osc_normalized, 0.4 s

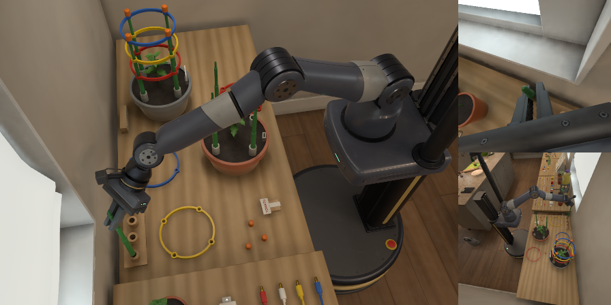R 823 218 279, 56 41 -72, 59 -81 1, 8. Base. Camera 598 684 1213, -9 -55 -83, -98 17 -1

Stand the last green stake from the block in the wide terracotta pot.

[-0.002, -0.001, 0.220, 0.000, 0.000, 0.000, 0.99, 0.000, 0.000, 0.000]
